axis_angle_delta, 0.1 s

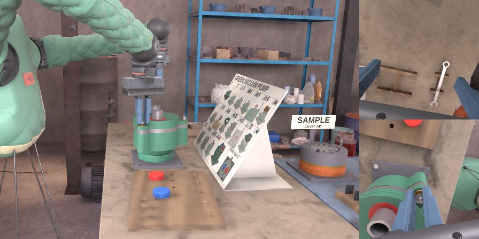R 530 -270 151, 0 0 -100, -92 -40 0, 12. L 593 120 207, 0 0 -100, -6 100 0, 110. Camera 508 -1324 389, 12 97 -22, 99 -11 3

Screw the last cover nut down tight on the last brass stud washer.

right position: -0.4 0.0 0.0; rotation: 0.00 0.00 -1.00 29.5; gripper: 0.7
left position: 0.0 0.0 0.0
